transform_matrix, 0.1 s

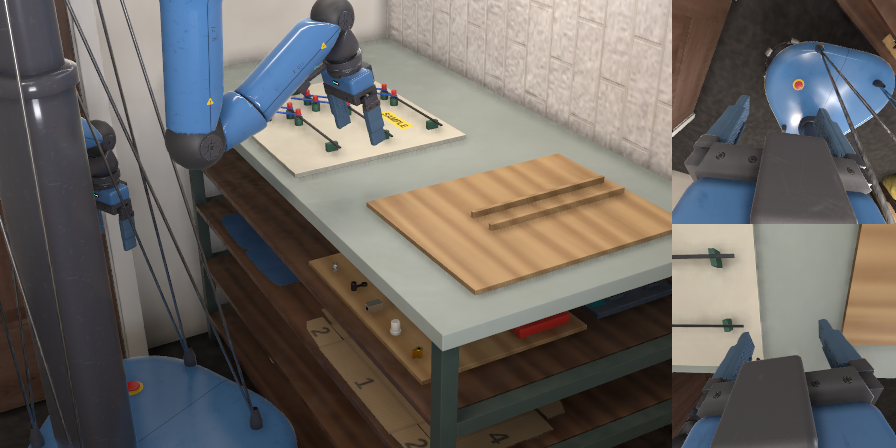R 367 -281 878, 23 -5 -97, -27 -96 -1, 94. L 151 216 596, 0 0 -100, 0 -100 0, 94. Base. Camera -894 -1244 1508, 69 56 -46, 62 -79 -4
right matrix: 0.933 -0.274 0.233 0.367 -0.268 -0.962 -0.054 -0.281 0.239 -0.012 -0.971 0.878; gripper: 0.094
left matrix: 1.000 0.000 0.000 0.151 0.000 -1.000 0.000 0.216 0.000 0.000 -1.000 0.596; gripper: 0.094
base: 0.000 0.000 0.000

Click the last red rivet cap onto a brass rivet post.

done
